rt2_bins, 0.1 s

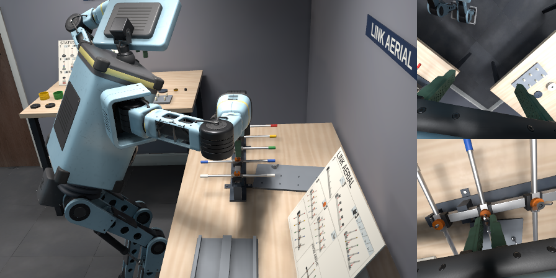R 418 -312 879, -1 0 -100, 50 86 0, 14. L 290 356 1136, 0 0 -100, 0 100 0, 110. Base. Camera -213 -1485 1628, 36 81 -46, 90 -43 -7

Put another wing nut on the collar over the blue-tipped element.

0 126 128 127 128 128 128 254 128 128 128 128 128 128 0 128 128 128
